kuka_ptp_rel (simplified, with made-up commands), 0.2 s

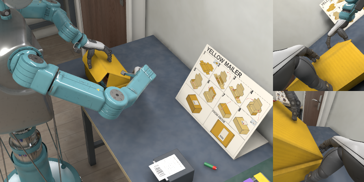R joints 63 32 -75 72 103 -44 -19, 525 -78 62, -28 35 -90, 70 72 6, 81, tips 15 -1 125, 22 95 126, 4 95 126. L joints 69 27 -84 126 24 -95 91, 422 34 148, 7 -10 -99, -100 3 -8, 83, tips 15 3 124, 21 -95 125, 4 -95 125. Torso joints 330. Base. Camera -108 -1278 1214, 36 66 -66, 87 -48 0

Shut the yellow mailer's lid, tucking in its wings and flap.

R: GRIP(81.2)
L: GRIP(80.8)
